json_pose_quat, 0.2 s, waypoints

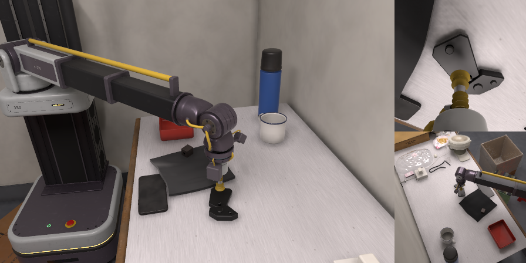R 706 682 783, -1 0 -100, 54 84 0, 40. Camera 1309 582 1289, -87 7 -49, 11 99 -5
{"arm": {"position": [0.706, 0.682, 0.783], "rotation": [0.003, -0.283, -0.959, 0.000], "gripper": 0.040}}

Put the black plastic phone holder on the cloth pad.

{"arm": {"position": [0.707, 0.682, 0.771], "gripper": 0.000}}
